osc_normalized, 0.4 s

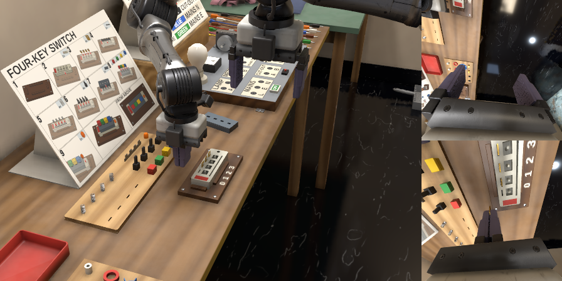R 374 -240 881, -1 0 -100, 0 100 0, 1. L 477 -39 1141, 0 0 -100, 0 100 0, 94. Base. Camera 1263 150 1528, -80 -29 -53, -35 94 0

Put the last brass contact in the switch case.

[-0.082, 0.136, -0.084, 0.000, 0.000, 0.000, 1.00, 0.000, 0.000, 0.000, 0.000, 0.000, 0.000, -1.00, 0.000, 0.000, 0.000]
